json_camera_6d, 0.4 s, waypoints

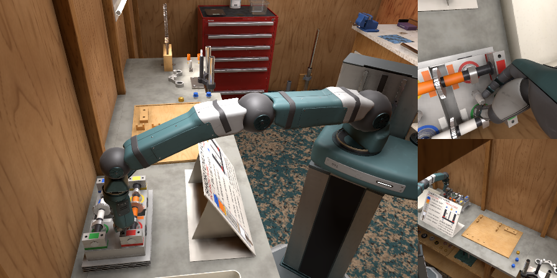R -269 229 896, -51 35 79, 40 90 -15, 9, tips 15 30 124, 15 63 126, 6 44 73. Base. Camera 846, 2 -81 -58
{"arm": {"position": [-0.269, 0.229, 0.896], "rotation": [0.763, -0.243, 0.599, 0.402, 0.904, -0.145], "gripper": 0.009, "thumb": [0.015, 0.030, 0.124], "index": [0.015, 0.063, 0.126], "middle": [0.006, 0.044, 0.073]}, "base": [0.000, 0.000, 0.000]}

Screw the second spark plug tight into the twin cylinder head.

{"arm": {"position": [-0.269, 0.232, 0.900], "rotation": [0.466, -0.461, 0.755, 0.644, 0.762, 0.068], "gripper": 0.000, "thumb": [0.016, 0.041, 0.122], "index": [0.018, 0.051, 0.123], "middle": [0.007, 0.044, 0.072]}, "base": [0.000, 0.000, 0.000]}
